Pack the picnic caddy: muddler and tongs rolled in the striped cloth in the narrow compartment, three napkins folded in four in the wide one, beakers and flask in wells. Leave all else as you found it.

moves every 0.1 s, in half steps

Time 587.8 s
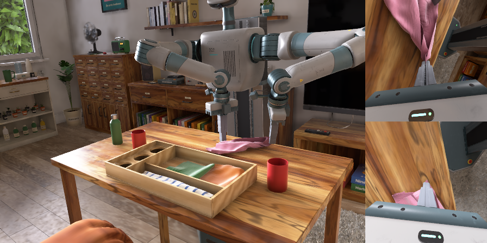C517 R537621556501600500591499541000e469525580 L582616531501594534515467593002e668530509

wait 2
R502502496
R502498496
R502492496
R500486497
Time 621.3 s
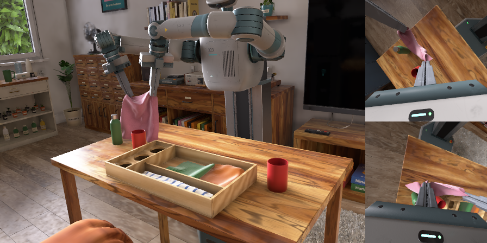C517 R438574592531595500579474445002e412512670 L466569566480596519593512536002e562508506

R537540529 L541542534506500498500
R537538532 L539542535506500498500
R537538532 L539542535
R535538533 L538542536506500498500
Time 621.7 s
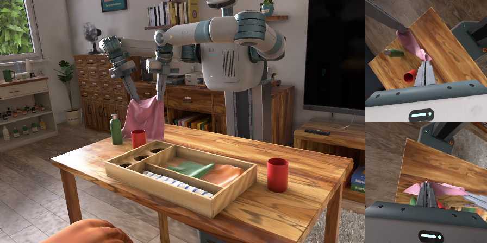C517 R443581597531595500579474445002e411515674 L473576572481596522593510536002e564511504

R535538533 L538540536
R535538533 L538542534506500498500
R537538532 L539542535e436506532
R535538533 L536542535506500498500
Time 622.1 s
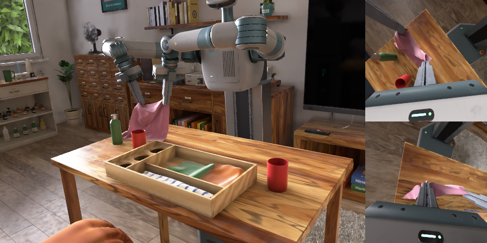C517 R448587603531595500579474445002e411518679 L478583578482595524593508536002e564515503

R535538533 L536542535
R534540532e503530583 L536544535506500498500
R534542532 L535546533505500496500
R534542532 L535546533506500498500
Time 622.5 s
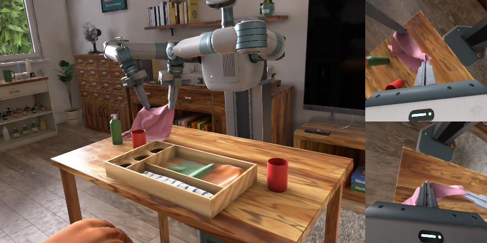C517 R454594609531595500579474445002e411521683 L484590584483595527593506537002e564518503

R535542533 L532546533506500498500
R534542535 L534546535506500498500
R534542535 L534546535506500498500
R534542532 L535546533505500496500e427514537
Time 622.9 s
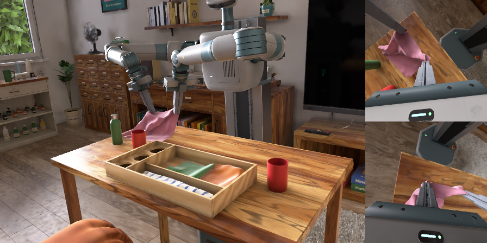C517 R459600615531595500579474445002e411524687 L489597590485594530593503537002e563523502

R534542532 L535546533
R534542532 L534546535504500499500
R534542532499500498500 L534546535504500499500
R535540533 L534548535506500498500
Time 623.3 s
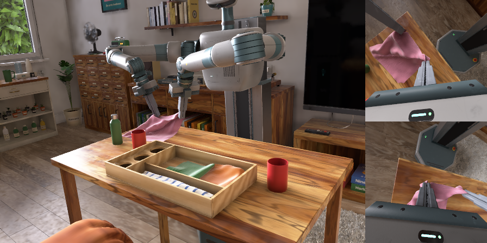C517 R464607621531595500579474445002e411528690 L494604596486594532593502537002e562527503

R535540533 L532548533506500498500
R534538532 L532548533
R534538532 L531546531504500499500
R530534527499500498500 L529540528504500499500
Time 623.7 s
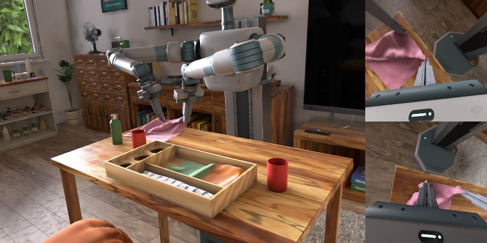C517 R468613626532595499579473445002e411532693 L499611602487593534593499537002e560534504

R528530524 L525536524
R521522516 L518526516
R515514509 L512518511502500499500
hold
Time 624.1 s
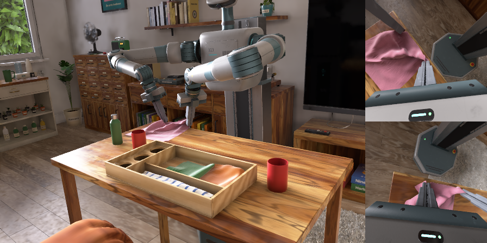C517 R472617630533595498579472445002e412535696 L502616605487592536593498537002e559538504

L504506499
R506502498
hold
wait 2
L502504496500500500522
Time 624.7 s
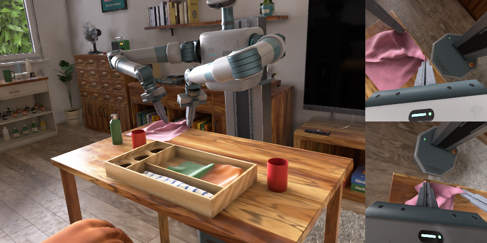C517 R472618630533595498579472445002e412535696 L503616606488592536593498537002e559539504

hold
hold
hold
hold
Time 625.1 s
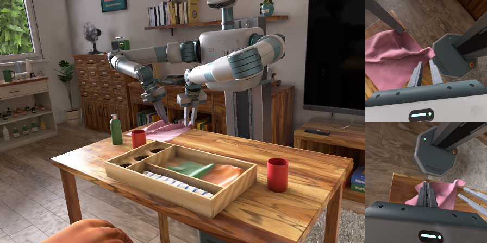C517 R472618630533595498579472445002e412535696 L503616606488592536593498537024e559539504

L502502499
hold
hold
hold
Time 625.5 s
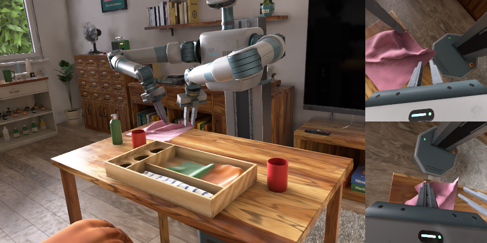C517 R472618630533595498579472445002e412535696 L502616606488592536593498537024e559539504

L503504497
hold
L505502496
L503498495
L505488491
L505478488
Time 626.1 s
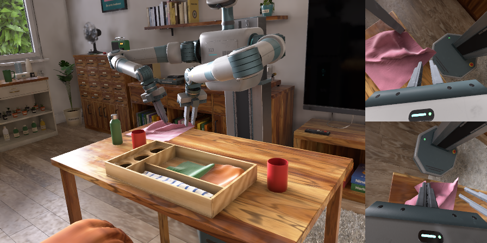C517 R472618630533595498579472445002e412535696 L503615605488592536593498537024e560538504

R504502499 L506468482500498500500
R503502500501500502500 L508460478499494498500
R499502506501500504500e518498576 L511456473499490498500
R496504508e519496580 L513454471497488497500
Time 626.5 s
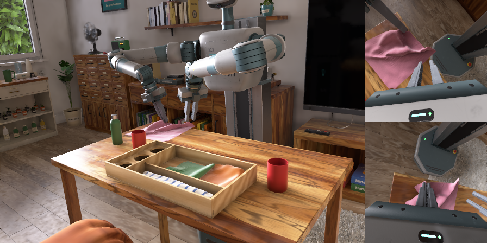C517 R471618631531595498579473445002e412535696 L504608602487593535592497540024e563533502

R496504511499500506500 L513454469497486497500
R495504512499500506500 L510456465498484494500
R495504512501500507500 L512460461496480493500
R493504514501498507500 L513462459498478491500e462444523
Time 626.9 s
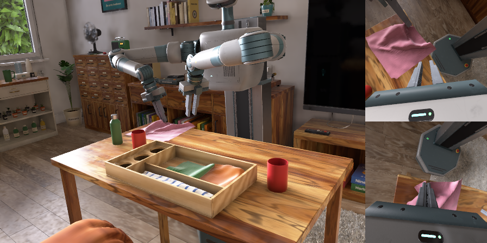C517 R470618634528596498580475445002e413534699 L505600597487594532587495549024e568527500

R493504514499498506500 L513466456498476491500
R493504514499498506500 L512470454498476491500
R495504509498500504500 L510474455496478493500
R496504508498500504500 L509480461496480493500
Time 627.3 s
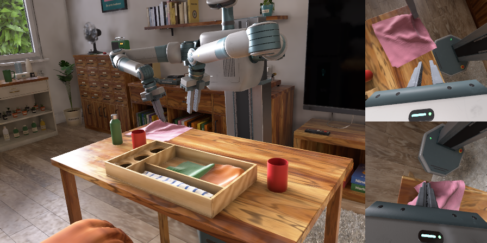C517 R468618636526597497581477446002e413534703 L507595590487595529580492560024e574520499

R498504504 L507486471498486494500
R501504502 L505492481500490497500
R504504499501500502500
L502500493500498500500
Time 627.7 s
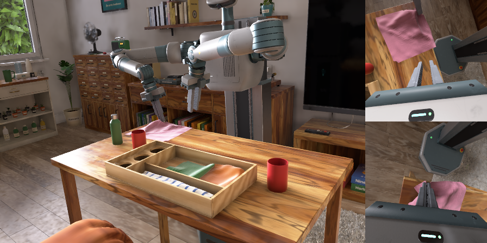C517 R467619637525597497581477446002e414534705 L507593587487595528576491565024e577518498

R505502496
hold
hold
hold
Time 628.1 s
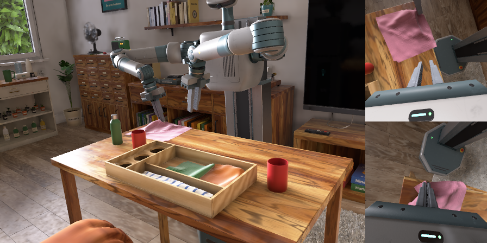C517 R467619637525597497581478446002e414534705 L507593587487595528576491565024e576518498

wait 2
R506502501
R505502503
R505502506502500499500
R506504508
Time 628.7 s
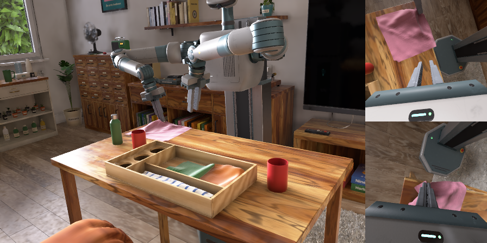C517 R467619638525597497581477446002e414534706 L507593587487595528576491565024e576518498

hold
hold
hold
hold
R505502496500500500522
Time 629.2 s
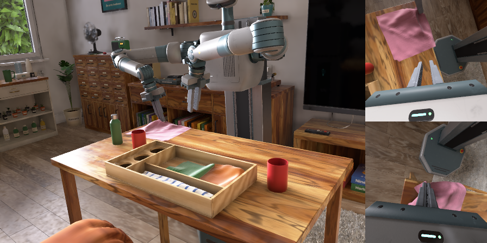C517 R467619639525597497581477446002e415534707 L507593587487595528576491565024e576518498

hold
hold
hold
hold
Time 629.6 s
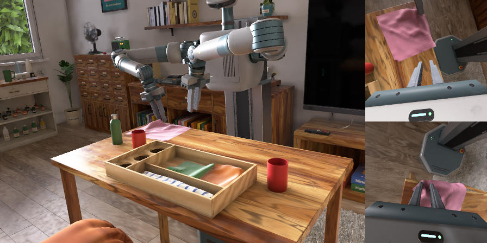C517 R467619639525597497581477446024e415535707 L507593587487595528576491565024e576518498

hold
hold
R505496496
R503490497
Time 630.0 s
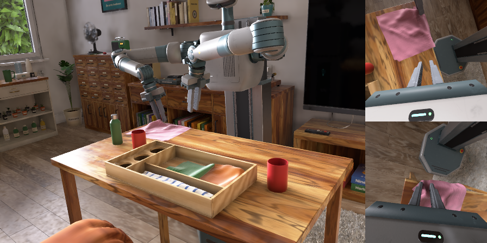C517 R467619639525597497581477446024e415534707 L507593587487595528576491565024e576518498

R497476497
R495462497503504500500
R489452496503510500500
R484448493504520499500
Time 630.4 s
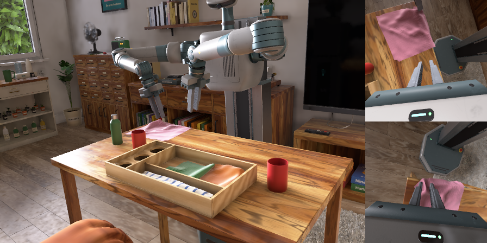C517 R465613639525597497579478443024e415532709 L507593587487595528576491565024e576518498

R478452489507530499500
R473458486509538498500
R472462484512542498500
R472466484513546497500
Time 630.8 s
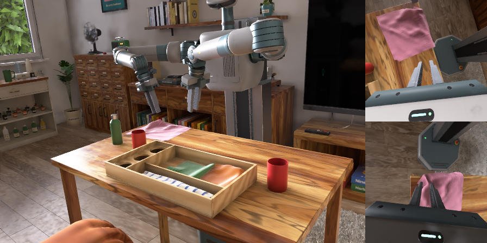C517 R460605638525597496565480427024e416530712 L507593587487595528576491565024e576518498

R472466484513548497500
R472468484513548497500
R472470484512546498500e527498564
R474474485510546500500
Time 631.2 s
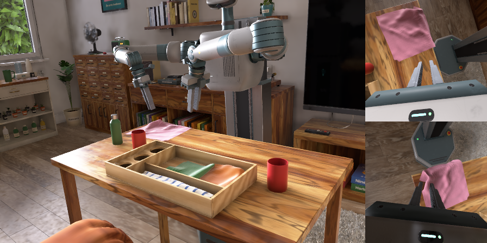C517 R454600636526597496543485411024e417528713 L507593587487595528576491565024e576518498

R479480484510546500500
R480484482510548500500
R482486481511546501500
R482488481511546501500
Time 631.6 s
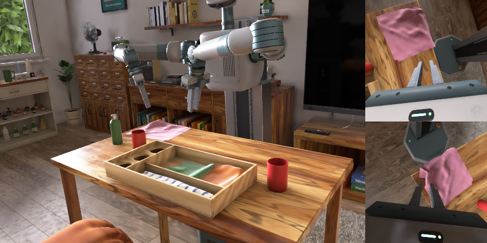C517 R450597634525597495517490402024e417526713 L507593587487595528576491565024e576518498

R483488480510546502500
R485488481508548501500
R483488483508548501500
R483488483508546501500
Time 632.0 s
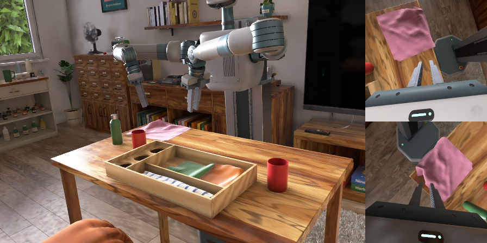C517 R447595632523597493490495401024e417525712 L507593587487595528576491565024e576518498

R483490483508546501500
R485490481507544499500
R486490483507542499500e519506552
R487490485507536499500
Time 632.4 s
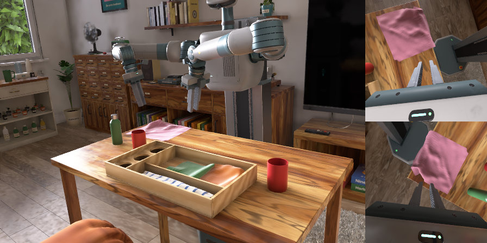C517 R444594630521597492466500406024e416525712 L507593587487595528576491565024e576518498

R493494488506526501500
R498496491503516500500
hold
hold
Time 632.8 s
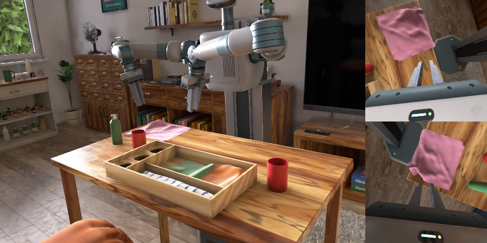C517 R443593629520598492457501410024e416523711 L507593587487595528576491565024e576518498

R503500495
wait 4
R505498493
hold
hold
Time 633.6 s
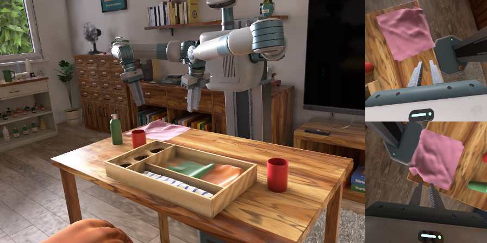C517 R443593628520598492457501410024e416523711 L507593587487595528576491565024e576518498

hold
hold
R505502496500500500516 L500506497499500498516
R506506495501502502500 L497508500499498498500
R509514492503504503500 L487516503495494497500
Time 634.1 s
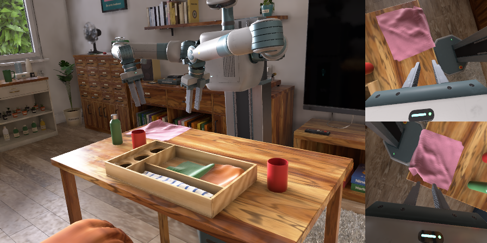C517 R443593628520598492457501410040e416523710 L507593587488595528576491565040e576518498

R514522489502508506500 L478522508491490495500
R519530485505510509500 L468532511486486493500
R520538483506514511500 L460538515484484490500
R522544482507516512500 L457544517483482488500
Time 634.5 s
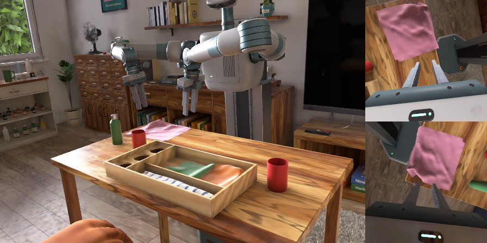C517 R444597627515599493452501412040e415523706 L502598589490597521571492570040e565517503

R523546481507516512500 L456546518481480490500
R523548481506514513500 L460550517481482490500
R523552481506512513500 L461552516482484491500
R523556481505508512500 L467556514484488493500
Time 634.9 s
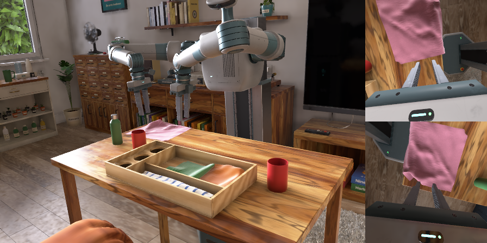C517 R447605624508600496445501417040e412524697 L495605593495599510563495578040e549516512

R522558482506506511500 L470558514485490494500
R520552483505504509500 L475556510486494493500e392516589
R517544486505504509500 L481548508488496495500
R512532490 L488534505492498496500
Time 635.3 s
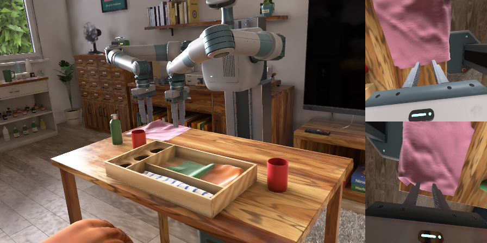C517 R450614622502600499442500418040e411527687 L490614595499600502559499581040e539519520

R511522494503502503500 L494522502496498498500
hold
hold
hold
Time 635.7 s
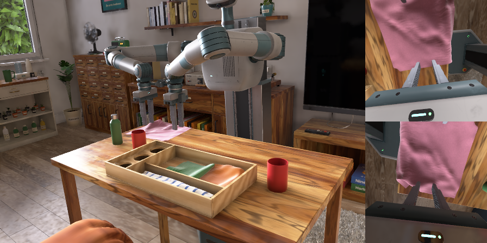C517 R450616622500600500441500419040e410529684 L489616596500600500558499581040e536520522

hold
R505504496 L503506497
R505508496 L503510497
R507516496 L503518497498500501500
R507522496 L503524497
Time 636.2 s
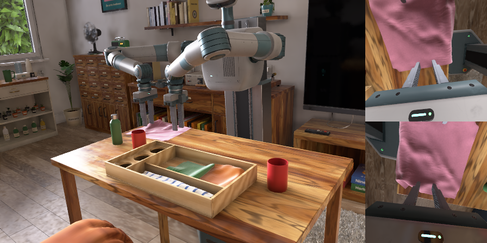C517 R450618621500600500442500419040e410529684 L489618596500600500558500581040e536521522

R507526496 L502528499
R506526498e508516566 L502528499
R506522498e508512569 L503524497
R504516499 L503518497
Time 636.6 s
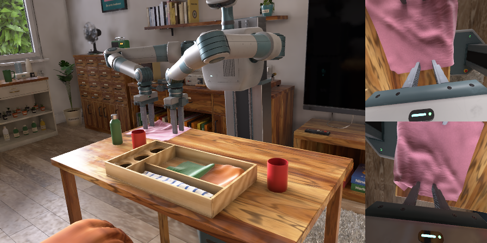C517 R451621622500600500441500419040e410531683 L489622596500600500558500581040e535523522

R505510496
hold
hold
R505508496500500500497 L503508497500500500497
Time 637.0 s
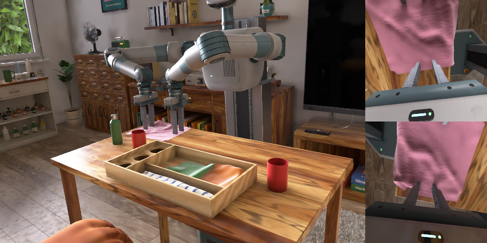C517 R451622621500600500442500419040e410531683 L489622596500600500558500581039e535524522

hold
R505506496500500500497 L503508497500500500497
hold
R505506496500500500497 L502508496498500501497
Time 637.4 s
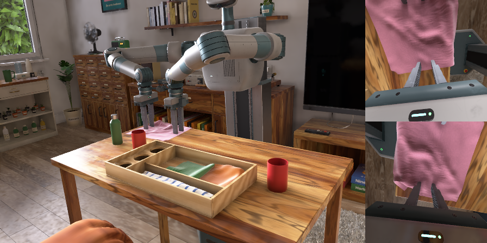C517 R451622622500600501442501419032e410531683 L489622596500600500558500581032e535524522

hold
R505506496498500501497 L502508496498500501497
hold
R505508496499500498497 L503508495500500500497
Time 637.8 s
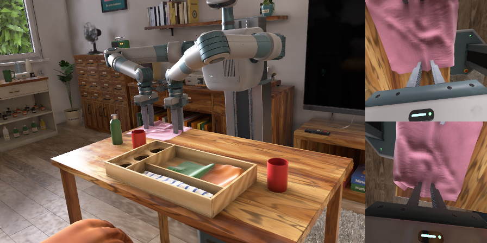C517 R451622622499600500442500419027e410531682 L489622596500600500558500581026e535524522

hold
R503508497499500498497 L503508495500500500497
hold
R505506496500500500497 L503508497500500500497
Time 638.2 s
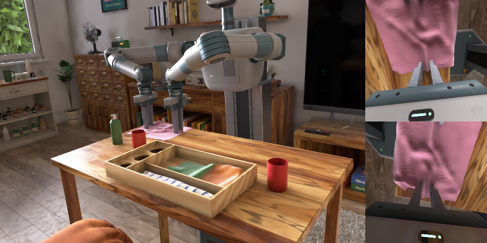C517 R451622622500600500442500419022e410531683 L489622596500600500558500581021e535524522

hold
R503508495500500500497 L503508497498500501497
hold
R505506496498500501497 L503508497500500500497
